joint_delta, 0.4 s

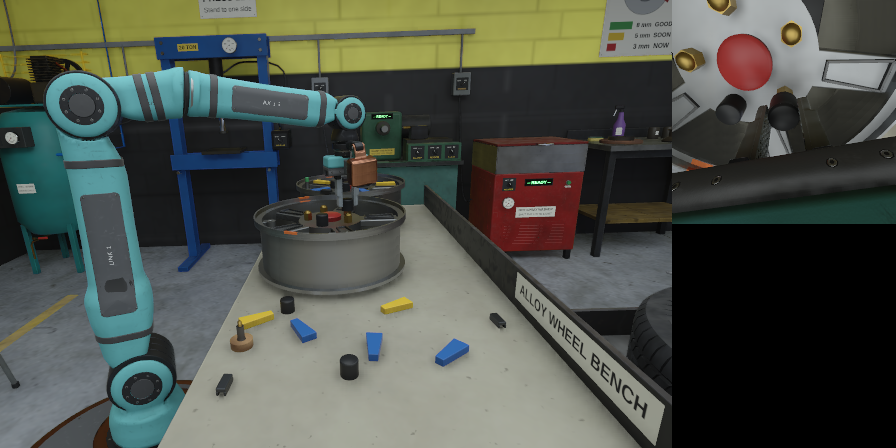R joints 35 -5 103 0 82 96, 504 -313 197, 0 0 -100, 75 -66 0, 30. Base. Camera -382 -809 435, 82 49 -28, 51 -86 -3

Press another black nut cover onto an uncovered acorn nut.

R501501505500494499470 B500500500
